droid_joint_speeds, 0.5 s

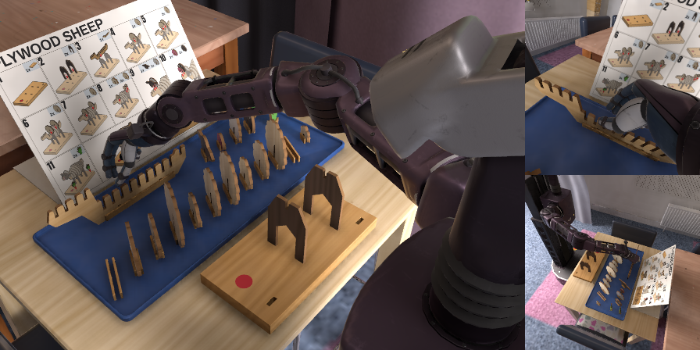R joints 93 27 -115 56 109 -28 33, 692 -107 82, 0 42 -91, 100 0 0, 16, tips 18 28 105, 18 56 105, 4 57 105, -8 34 55, -18 33 50. Torso joints 531. Base. Camera 13 277 712, 50 -58 -65, -75 -66 0

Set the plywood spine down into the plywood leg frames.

[-0.16, -0.03, 0.07, -0.10, -0.01, 0.08, -0.10, 0.78, -0.005, -0.003, -0.001, 0.002, -0.002, 0.000, 0.003, -0.003, 0.000, 0.000, 0.000, 0.000, 0.000, 0.000, 0.000, 0.000, 0.000, 0.000, 0.000]
